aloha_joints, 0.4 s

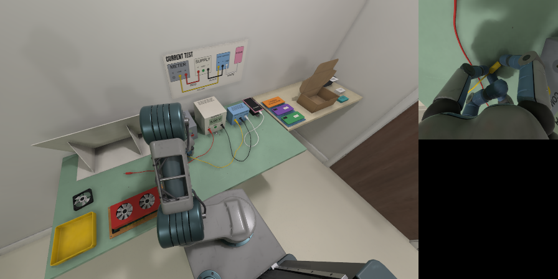R joints -71 89 33 107 4 41 33, 466 28 22, -5 -4 -100, 60 -80 1, 1, tips 0 -11 158, 45 0 157, 0 9 157, 23 0 98. Torso joints 590. Base. Head -28 51. Camera 7 128 736, 55 -29 -78, -46 -89 0
[-1.246, 1.547, 0.582, 1.872, 0.071, 0.718, 0.581, 0.01, 0.000, -0.011, 0.158, 0.045, 0.000, 0.157, 0.000, 0.009, 0.157, 0.023, 0.000, 0.098, 0.590, 0.000, 0.000, 0.000, -0.482, 0.897]

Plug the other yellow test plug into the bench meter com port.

[-1.248, 1.549, 0.552, 1.879, 0.075, 0.741, 0.577, 0.00, 0.000, 0.001, 0.151, 0.045, 0.000, 0.157, 0.000, -0.006, 0.148, 0.024, 0.000, 0.098, 0.590, 0.000, 0.000, 0.000, -0.480, 0.897]
